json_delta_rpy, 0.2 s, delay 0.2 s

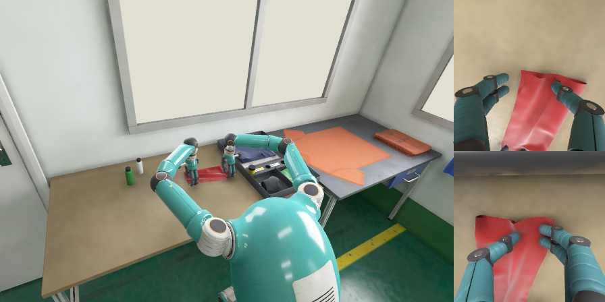R 587 -108 818, 0 1 -100, -100 -4 0, 31, tips 0 -24 145, 12 23 146, -12 23 147. L 616 113 825, -2 0 -100, 100 1 -2, 69, tips 0 45 146, 12 -41 146, -12 -41 147. Base. Camera -362 509 1727, 70 -45 -55, -49 -87 8

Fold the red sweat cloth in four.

{"right": {"grip": 0.27, "index": {"index_x": 0.0, "index_y": 0.9, "index_z": 0.6}}, "left": {"position": {"x": 4.6, "y": -0.3, "z": 0.5}, "rotation": {"roll": 0.0, "pitch": 0.1, "yaw": -0.9}, "grip": 0.43, "thumb": {"thumb_x": 0.0, "thumb_y": -1.2, "thumb_z": 0.0}, "index": {"index_x": 0.0, "index_y": 2.8, "index_z": 0.0}, "middle": {"middle_x": 0.0, "middle_y": 2.9, "middle_z": 0.0}}}
